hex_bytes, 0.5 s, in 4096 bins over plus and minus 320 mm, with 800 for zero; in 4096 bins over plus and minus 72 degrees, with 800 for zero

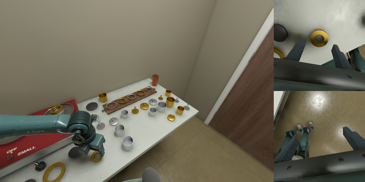R 433 183 197, 0 100 0, 99 0 -11, 110. L -188 509 223, 0 100 0, 97 0 -24, 64. Base. Camera 568, 0 60 80, 100 0 0

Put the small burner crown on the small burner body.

8008008008008008000008057FB8718008008006A3800800800
